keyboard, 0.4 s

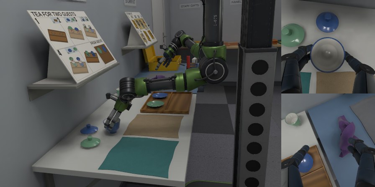R 121 328 1680, -46 83 32, 57 -1 82, 101, tips 0 -60 146, 12 59 147, -12 59 147. L -168 461 1070, -52 85 14, 25 0 97, 71, tips 0 44 145, 12 -44 147, -12 -43 147. Base. Camera 511, -2 29 96, 100 7 0

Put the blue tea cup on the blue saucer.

L> x17 thumb 0 -8 -2 index 0 7 -1 middle 0 7 -1
